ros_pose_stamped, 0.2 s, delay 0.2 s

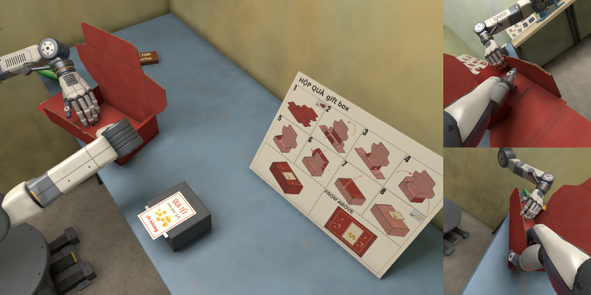R 589 -182 830, -1 13 -99, -12 98 13, 6, tips 25 41 121, 20 65 126, 4 60 124, -13 64 121, -28 65 110. L 546 49 801, 1 -27 -96, -15 95 -27, 0, tips 56 -104 74, 21 -106 124, 3 -107 126, -12 -107 122, -28 -98 105. Camera 572 -894 1604, 30 58 -76, 89 -46 -1
right_pose: {position: {x: 0.5889, y: -0.1823, z: 0.8296}, orientation: {x: 0.060, y: -0.996, z: -0.063, w: 0.001}}
right_gripper: {position: 0.0064}
right_thumb: {thumb_x: 0.0250, thumb_y: 0.0409, thumb_z: 0.1213}
right_index: {index_x: 0.0197, index_y: 0.0649, index_z: 0.1255}
right_middle: {middle_x: 0.0042, middle_y: 0.0598, middle_z: 0.1240}
right_ring: {ring_x: -0.0128, ring_y: 0.0638, ring_z: 0.1210}
right_little: {little_x: -0.0284, little_y: 0.0646, little_z: 0.1097}
left_pose: {position: {x: 0.5462, y: 0.0493, z: 0.8008}, orientation: {x: 0.076, y: -0.988, z: 0.136, w: 0.007}}
left_gripper: {position: 0.0000}
left_thumb: {thumb_x: 0.0558, thumb_y: -0.1040, thumb_z: 0.0739}
left_index: {index_x: 0.0213, index_y: -0.1058, index_z: 0.1240}
left_middle: {middle_x: 0.0026, middle_y: -0.1068, middle_z: 0.1261}
left_ring: {ring_x: -0.0122, ring_y: -0.1070, ring_z: 0.1218}
left_little: {little_x: -0.0282, little_y: -0.0976, little_z: 0.1053}

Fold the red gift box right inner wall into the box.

right_pose: {position: {x: 0.5921, y: -0.1846, z: 0.8303}, orientation: {x: 0.064, y: -0.998, z: -0.028, w: 0.003}}
right_gripper: {position: 0.0000}
right_thumb: {thumb_x: 0.0179, thumb_y: 0.0513, thumb_z: 0.1172}
right_index: {index_x: 0.0205, index_y: 0.0507, index_z: 0.1215}
right_middle: {middle_x: 0.0042, middle_y: 0.0568, middle_z: 0.1230}
right_ring: {ring_x: -0.0127, ring_y: 0.0633, ring_z: 0.1207}
right_little: {little_x: -0.0277, little_y: 0.0623, little_z: 0.1094}
left_pose: {position: {x: 0.5470, y: 0.0497, z: 0.7858}, orientation: {x: 0.082, y: -0.989, z: 0.122, w: 0.024}}
left_thumb: {thumb_x: 0.0552, thumb_y: -0.1041, thumb_z: 0.0749}
left_index: {index_x: 0.0214, index_y: -0.1059, index_z: 0.1240}
left_middle: {middle_x: 0.0037, middle_y: -0.0988, middle_z: 0.1263}
left_ring: {ring_x: -0.0127, ring_y: -0.1075, ring_z: 0.1218}
left_little: {little_x: -0.0276, little_y: -0.0978, little_z: 0.1052}
